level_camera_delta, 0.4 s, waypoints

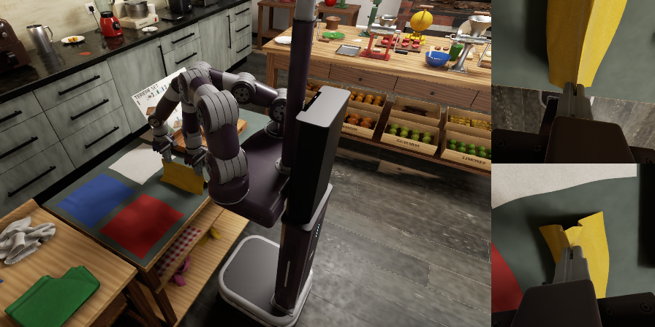R -374 837 997, -1 100 0, 53 0 85, 2. L -219 836 906, 0 100 1, 53 -1 85, 2. Base. Camera 931, -1 66 75, 100 2 0

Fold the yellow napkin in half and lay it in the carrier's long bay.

R500453500500499500499 L501454500499500500498 B500500500
